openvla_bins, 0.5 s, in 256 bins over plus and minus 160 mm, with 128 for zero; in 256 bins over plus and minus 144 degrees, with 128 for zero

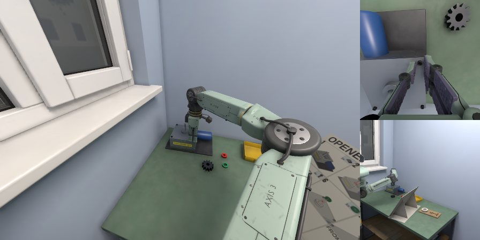R 73 96 685, 0 86 52, -27 50 -83, 16. Base. Camera 535, 0 -86 -51

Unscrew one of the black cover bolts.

128 128 128 128 135 132 17 128 128 128
